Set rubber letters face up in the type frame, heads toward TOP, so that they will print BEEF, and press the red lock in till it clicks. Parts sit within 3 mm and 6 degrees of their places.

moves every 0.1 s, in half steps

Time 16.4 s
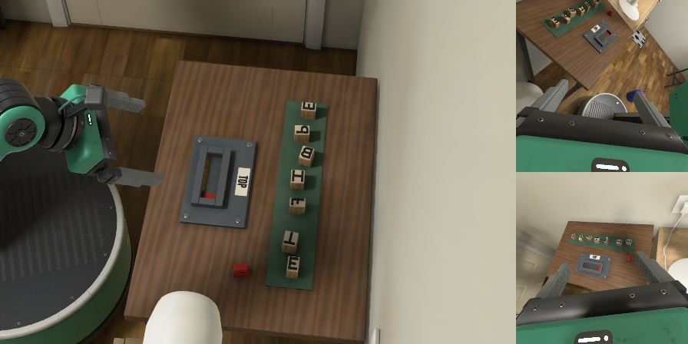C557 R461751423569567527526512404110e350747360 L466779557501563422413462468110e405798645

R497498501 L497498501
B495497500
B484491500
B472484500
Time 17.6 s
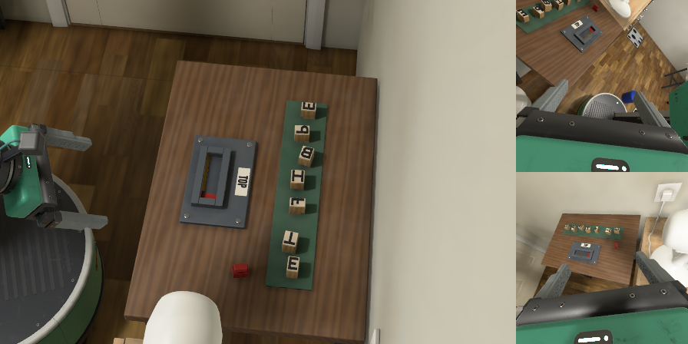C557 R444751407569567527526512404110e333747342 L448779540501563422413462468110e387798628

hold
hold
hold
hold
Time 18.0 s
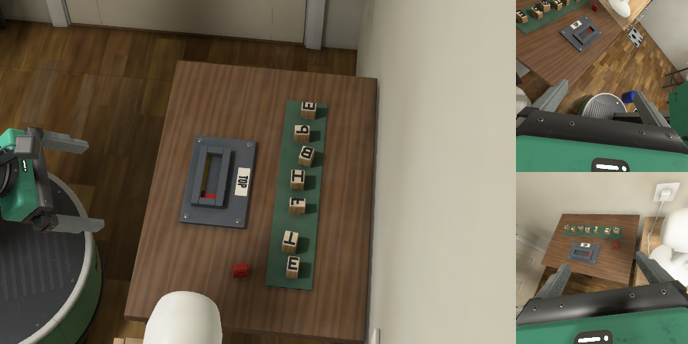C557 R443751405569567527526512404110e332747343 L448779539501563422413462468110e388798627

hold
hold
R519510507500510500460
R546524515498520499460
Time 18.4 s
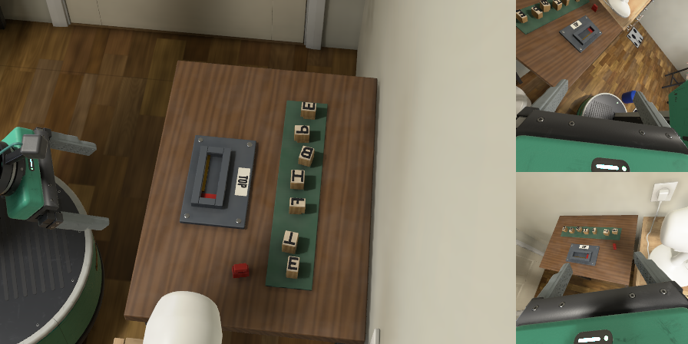C557 R446753406571567523521512403093e334746342 L447779539501563422413462468110e387798627

R568538524497528501460
R581546529497536501460e639490484
R583548529497538501476e668522491
R582546527497540501500e681554502
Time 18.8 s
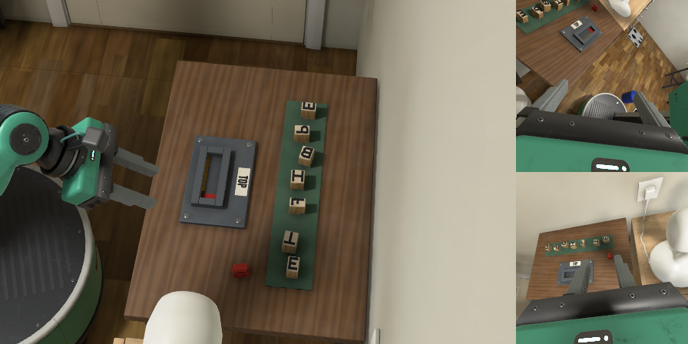C557 R464763412573568503495510401040e362744340 L448779539501563422413462468110e387798627

R580546526498540499500
R577548529498540499500
R572546529497540501500
R570546531497538503500
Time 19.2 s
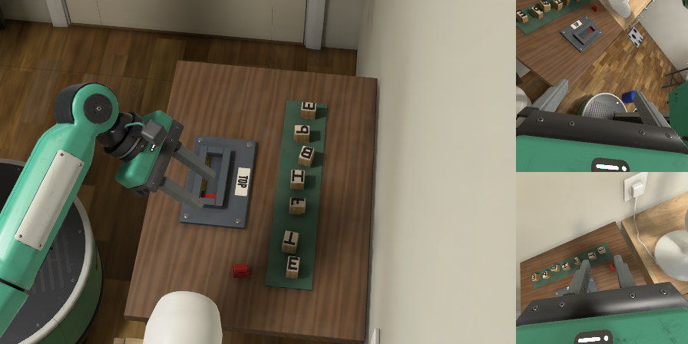C557 R482774418570569481466509406040e400762348 L448779539501563422413462468110e387798628

R565548531497538503500
R561546530497540501500e606552581
R557546530497540501500e589528574
R552546532497538503500e580502571
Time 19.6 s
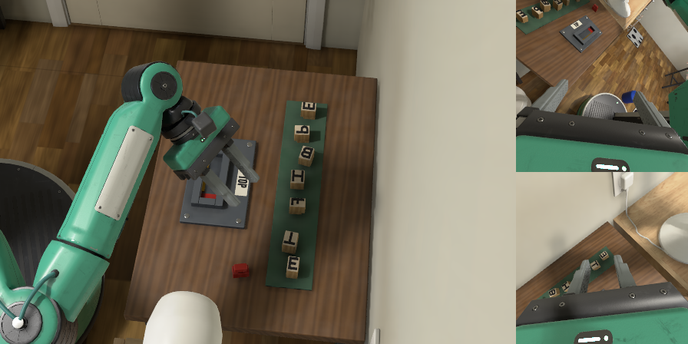C557 R496785425559570460440506421040e423774365 L448779539501563422413462468110e387798628

R547546533499538504500e573490568
R544546532499538502500e564490567
R539546532499538502500e559488569
R534546534499538502500e555474568
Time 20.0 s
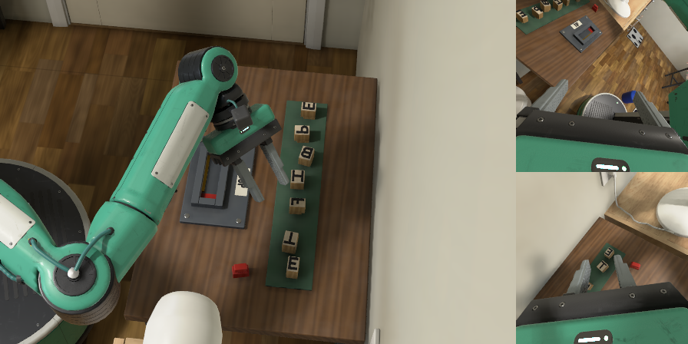C557 R506797432543571444419504442040e437771379 L448779539501563422413462468110e387798628

R530546535499536502500e553460569
R526546533501536503500e548468572
R522546532501538503500e543476574
R520546533501538503500e540484579
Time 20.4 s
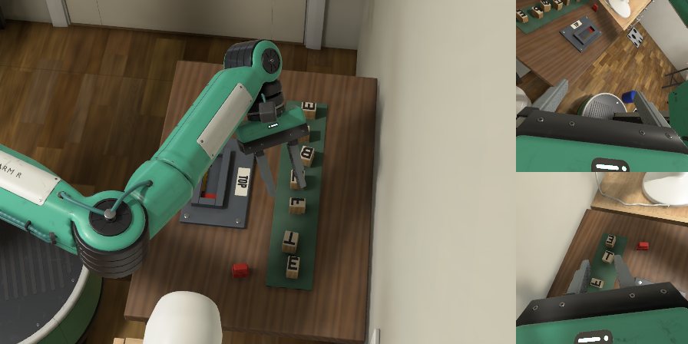C557 R512808439524571434405502468040e448764395 L448779539501563422413462468110e387798628

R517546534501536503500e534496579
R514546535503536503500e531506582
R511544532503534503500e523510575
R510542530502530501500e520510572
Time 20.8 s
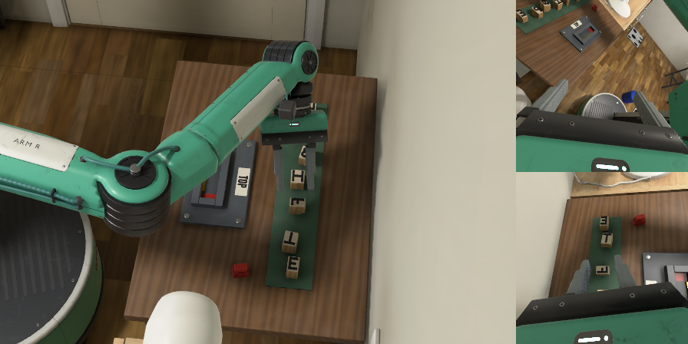C557 R516818446503572431400500495040e454764412 L448779539501563422413462468110e387798628

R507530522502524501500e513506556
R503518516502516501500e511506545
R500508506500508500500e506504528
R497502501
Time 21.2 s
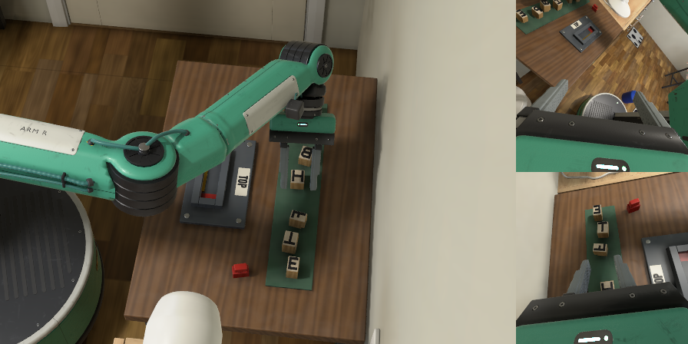C557 R517822449495572431400500506040e456765420 L448779539501563422413462468110e387798628

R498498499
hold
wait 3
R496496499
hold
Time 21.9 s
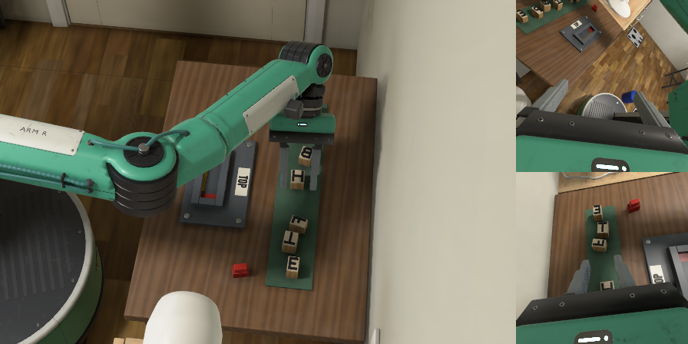C557 R517822449496572431400500506040e456765420 L448779539501563422413462468110e387798628

hold
hold
R498490489500510500500e502492507
R499486474500520500500e502476507
R502490462502530501500e503478510
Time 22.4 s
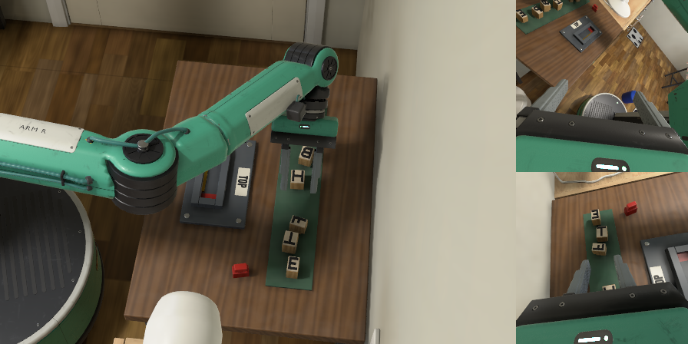C557 R517821446491572432401500513040e456762420 L448779539501563422413462468110e387798628

R501500458503534499500e504480512
R501506464501528498500e502488511
R500506477500518500500e501500513
R498506489500508500500e502506511
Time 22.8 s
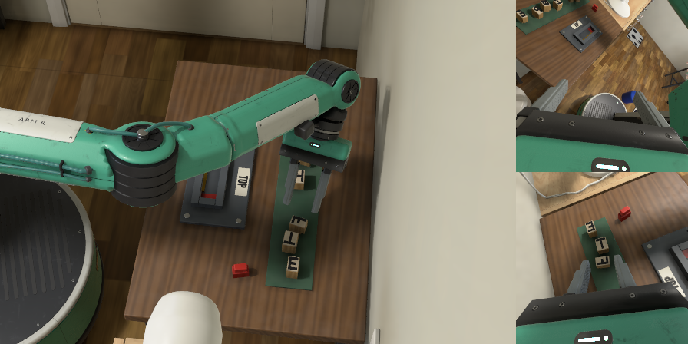C557 R517822439477573436406500534040e456759421 L448779539501563422413462468110e387798628

hold
hold
hold
R493516489500500500503e502504505
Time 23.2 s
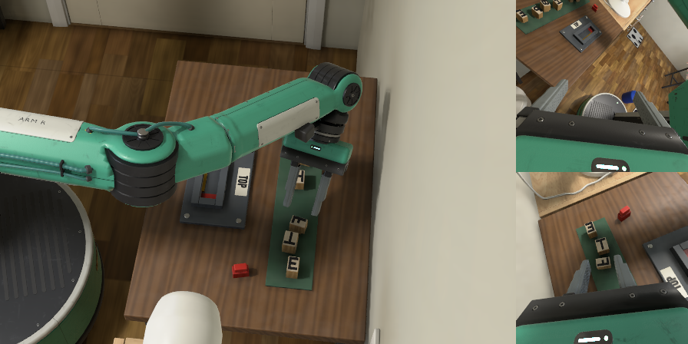C557 R517823438476573436406500534040e456759421 L448779539501563422413462468110e387798628

R491534479e502506501
R494532483500500500495e499510502
R496522494
R497512501
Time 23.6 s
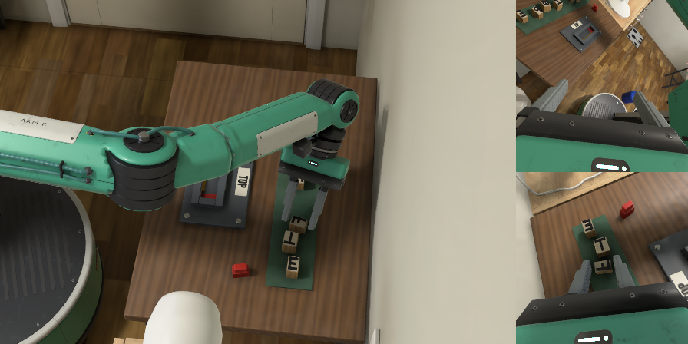C557 R517829435476573436406500535038e456760420 L448779539501563422413462468110e387798628

R497508501
hold
hold
R498498499500500500463
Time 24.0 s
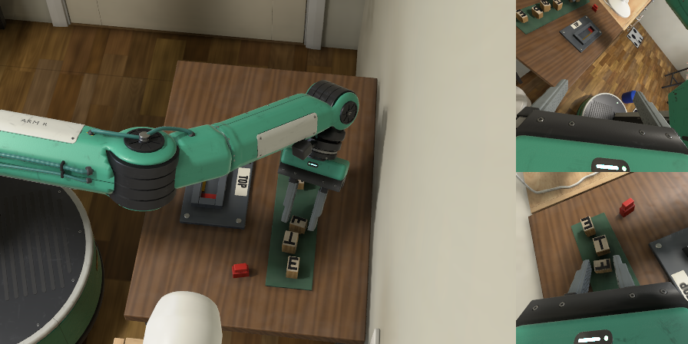C557 R517830435476573436406500535038e456761420 L448779539501563422413462468110e387798628

hold
hold
hold
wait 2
R496468499
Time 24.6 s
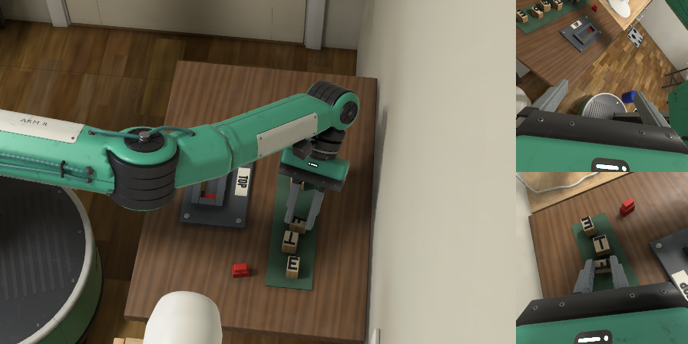C557 R517830435476573436406500534027e456761420 L448779539501563422413462468110e387798628

R496442500501498498500e501462498 Le501502498
R492442505501484498500e499448491
R485458511498470499500e497456486
R482476513498464499500
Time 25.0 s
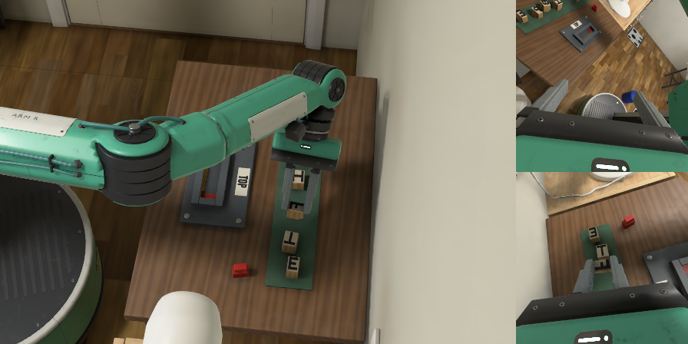C557 R515819437487573432402501519027e455751416 L448779539501563422413462468110e387798628

R482490513500464500500
R482498513499464502500
R484498515500462500500
R482498514500462500500
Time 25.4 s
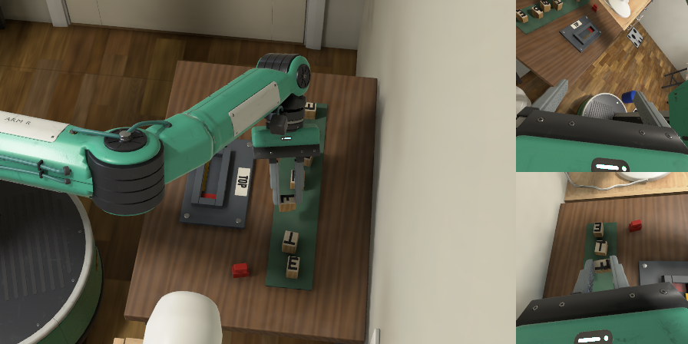C557 R511819440507573432400501490027e453747410 L448779539501563422413462468110e387798628

R482496513500462500500
R484498513502462501500
R482500514502462501500
R482498514500464500500
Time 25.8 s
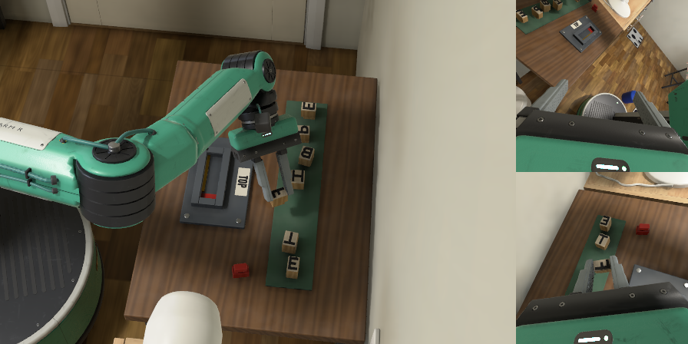C557 R508819443527573437408500461027e451744403 L448779539501563422413462468110e387798628

R484496513500464500500
R484498513500462500500
R482498513500462500500
R482498513500462500500
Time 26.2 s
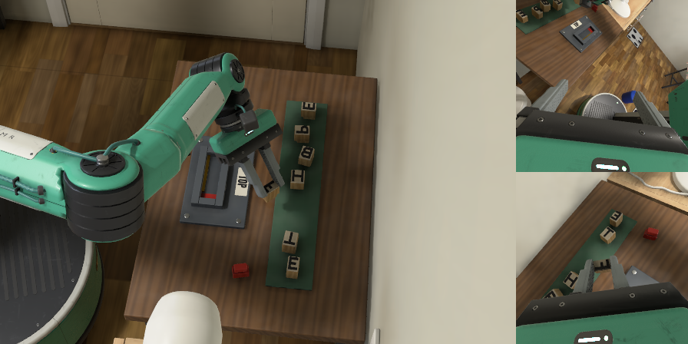C557 R505819446544573447423500436027e448742397 L448779539501563422413462468110e387798628

R482498514500462500500
R482498514500462500500
R484498513500462500500
R484498513500462500500
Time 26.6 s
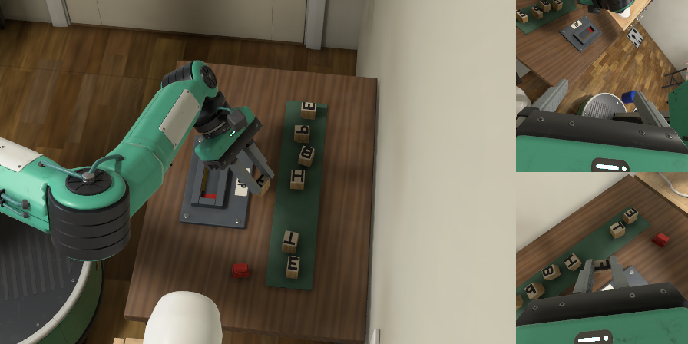C557 R501819449557573462445500417027e444741390 L448779539501563422413462468110e387798628

R484498513500462500500
R482498514500462500500
R482498514500462500500
R482498513501462498500e476498467
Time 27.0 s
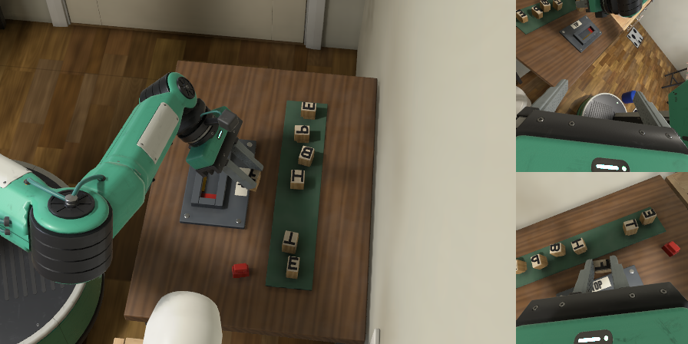C557 R498819452566573481472500404027e439742382 L448779539501563422413462468110e387798628

R484498513501462498500e475496465
R484498515500462500500e475508465
R484496515500462500500e473514464
R482498513500462500500e470520461
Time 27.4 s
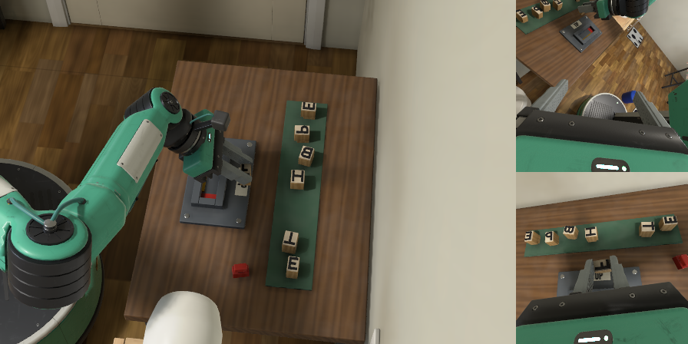C557 R495819456569573501501500400027e433743374 L448779539501563422413462468110e387798627

R482498513502462501500e467526462
R482498514502462501500e469524465
R484496515500462500500e474510473
R484498515500462500500e474506473
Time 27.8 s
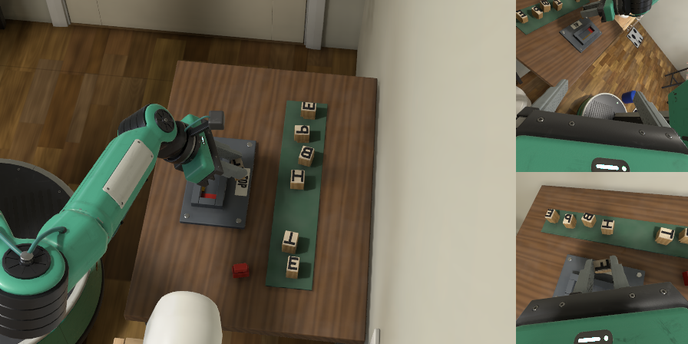C557 R491819459565573521530500405027e426747366 L448779539501563422413462468110e387798627

R484498515501462498500e475514476
R484498513501462498500e476512478
R482498513500460500500
R482498514500462500500
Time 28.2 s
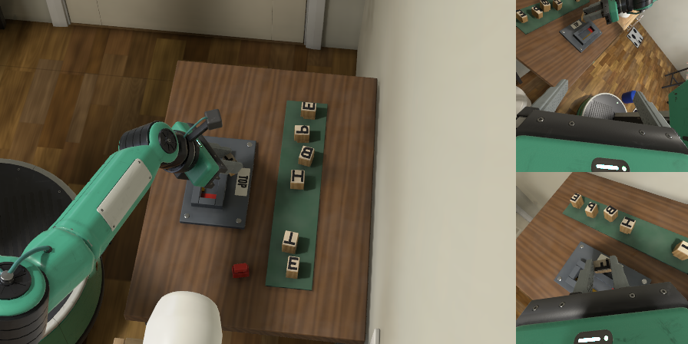C557 R488819462556573539557500418027e420749361 L448779539501563422413462468110e387798628

R484496515500462500500e488506491
R484498515500462500500
R484498513500462500500e495502496
R484496515500462500500e500502500
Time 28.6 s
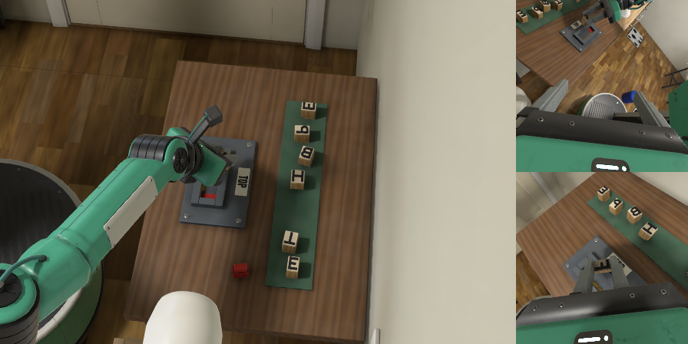C557 R485819465542573554578500438027e417749359 L448779539501563422413462468110e387798627

R482498514500462500500e502500501
R482498514500460500500
R483498517500460500500
R484502515500462500500
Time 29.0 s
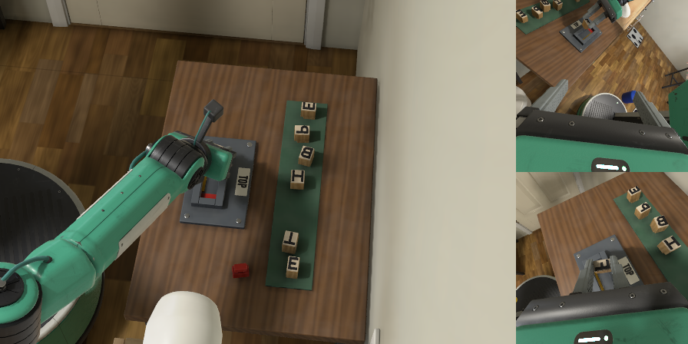C557 R481819468525573564593501463027e418750359 L448779539501563422413462468110e387798627

R482508514500462500500
R482514514501464498500
R484520513501468498500
R491514507500480500500
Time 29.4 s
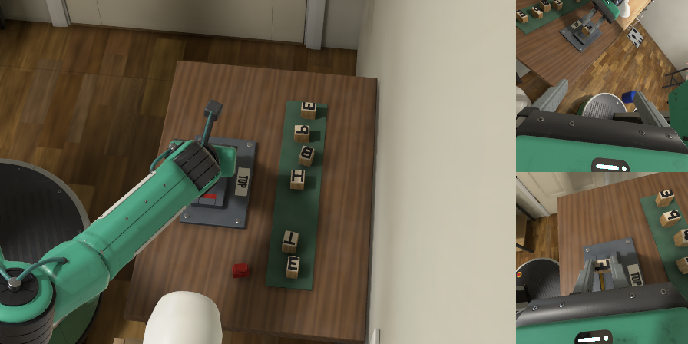C557 R478823471508572568599501488027e421753361 L448779539501563422413462468110e387798627

hold
hold
hold
R497510507499498497500
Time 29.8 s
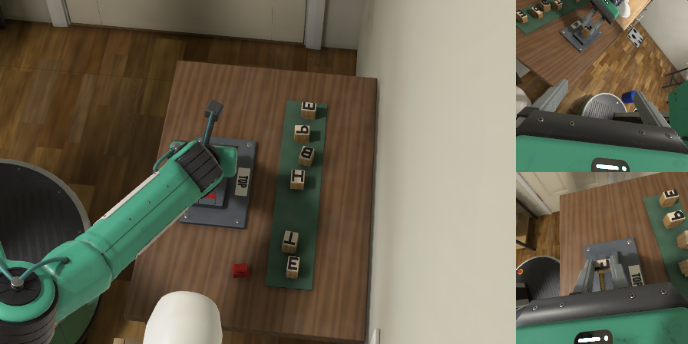C557 R478823471507573568599500489027e422754362 L448779539501563422413462468110e387798627

R499524513
R501520509
R502510505501500498500
R501506503
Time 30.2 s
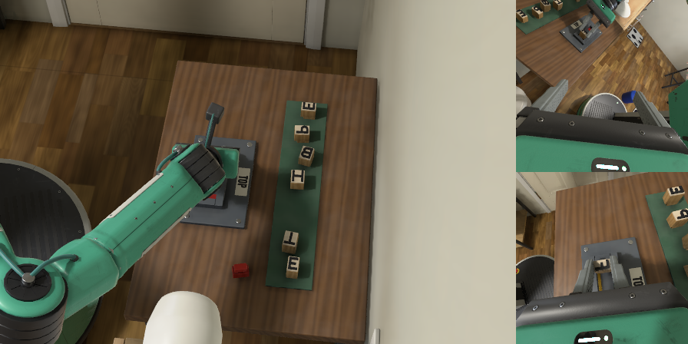C557 R479827472507573568599499490027e424755364 L448779539501563422413462468110e387798627

R499508502
R499506504
R498502506
R496502505
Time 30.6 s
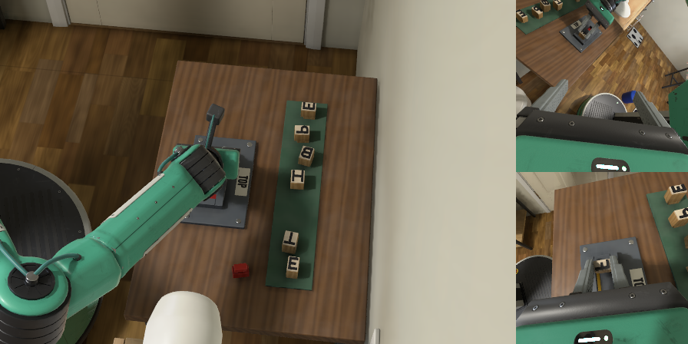C557 R479829473508573568599499490027e425756364 L448779539501563422413462468110e387798627

hold
R496500500
hold
hold
hold
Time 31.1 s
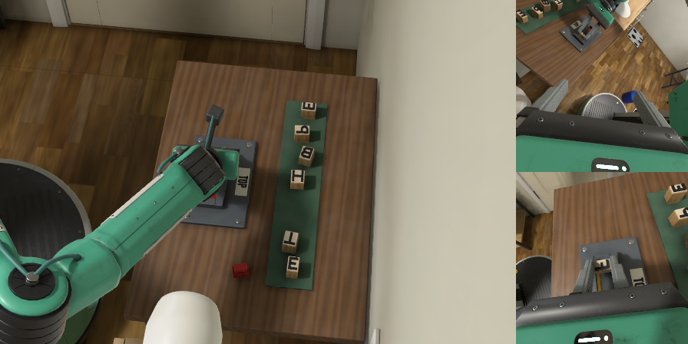C557 R479829473508572568599499490027e425756364 L448779539501563422413462468110e387798627

R497498501499500502514
R497498501499500502510
hold
R497498501
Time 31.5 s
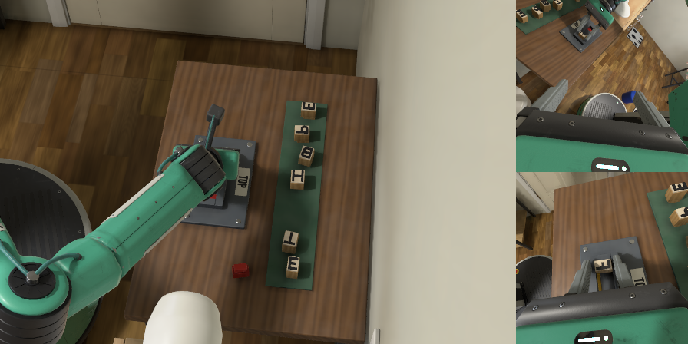C557 R479829473507573568599500490037e425756364 L448779539501563422413462468110e387798627

R497488501
R497470501e500484500 Le501502498
R510462508501500498503
R533468521
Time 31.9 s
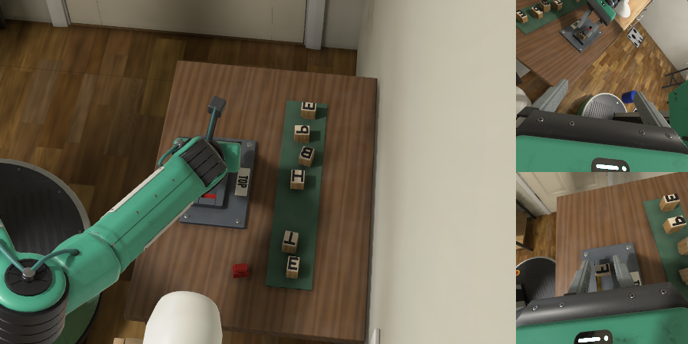C557 R481824474508572569599499489040e425753365 L448779539501563422413462468110e387798627

R556482532
R572492542
R577496544502500501500
R577498544
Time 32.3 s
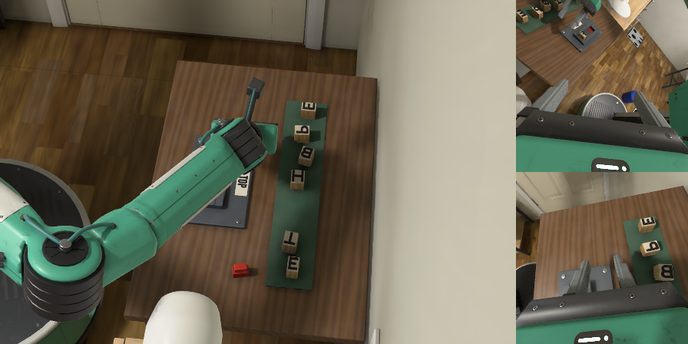C557 R497822483507572569599500490040e435755375 L448779539501563422413462468110e387798627

R575498544e551510569
R577496544e550510570
R574498543502500501500e545516573
R569502539
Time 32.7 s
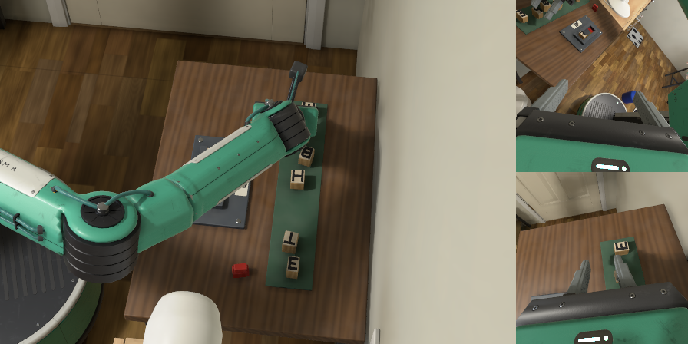C557 R514823493506571570600501490040e445757390 L448779539501563422413462468110e388798627

R558504533
R542506524
R524506516
R509502505
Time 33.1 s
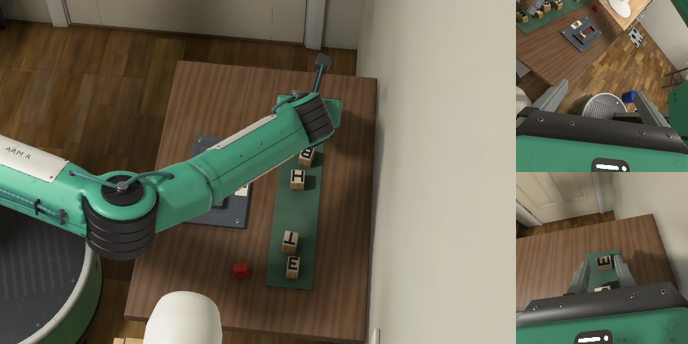C557 R523824497506571570600501490040e450761401 L448779539501563422413462468110e388798627

hold
hold
hold
R499508508501502498503
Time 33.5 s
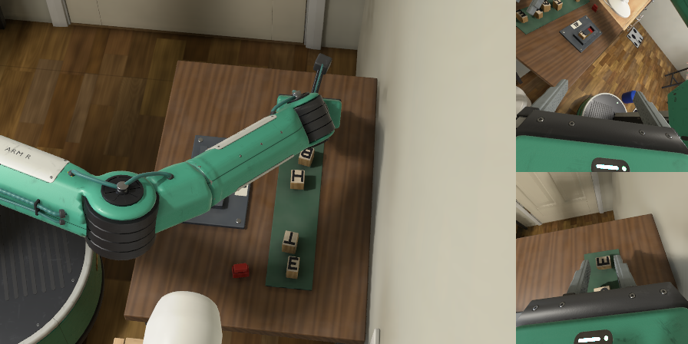C557 R523824497507571570599500490040e450761401 L448779539501563422413462468110e388798627

R501518515503504497500
R498522512503504499497
R499520504
R497514501
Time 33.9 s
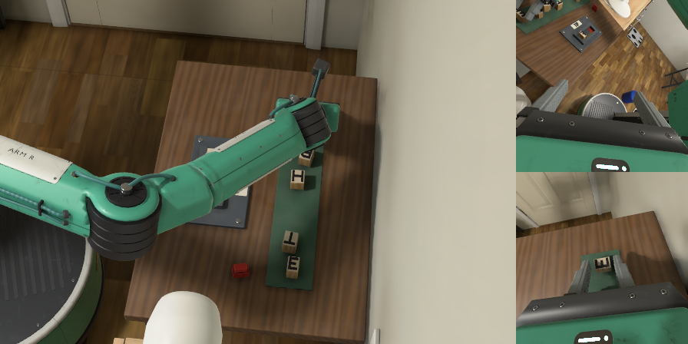C557 R523830499509570571599500488038e451764402 L448779539501563422413462468110e388798627

R497506501
hold
hold
R498498499498500499462
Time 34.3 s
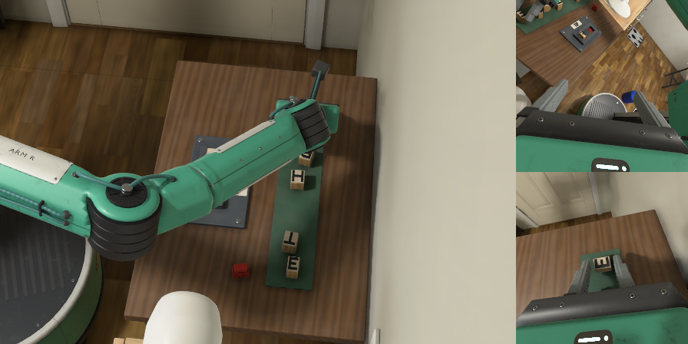C557 R523830500509570571599500488038e451765402 L448779539501563422413462468110e388798627

hold
hold
hold
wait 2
R498468499
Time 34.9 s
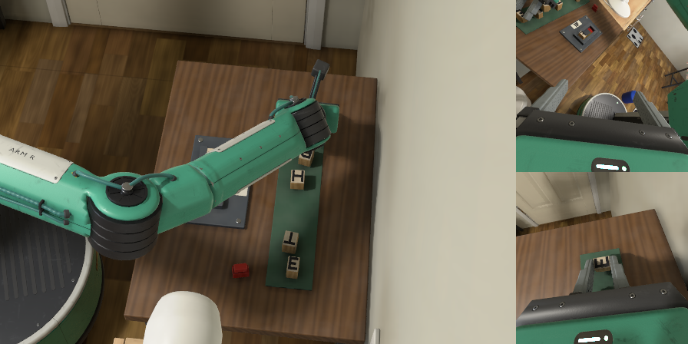C557 R523830499509571570599500488027e451764402 L448779539501563422413462468110e388798627

R493442497
R471444480
R448462463
R432478449e466478432
